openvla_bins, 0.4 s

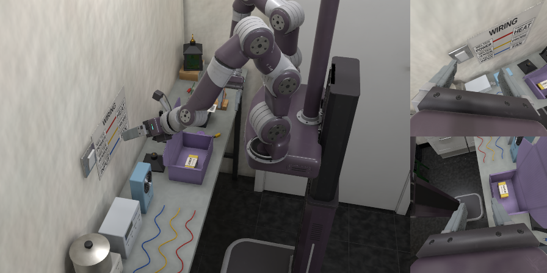R 90 -117 1888, -14 99 1, -97 -14 18, 56. L -204 -10 1484, -77 22 60, 59 -14 80, 94. Base. Camera 1382, 0 -77 -64

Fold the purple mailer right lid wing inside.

125 121 135 156 84 102 100 135 118 168 133 173 137 255 128 128 128
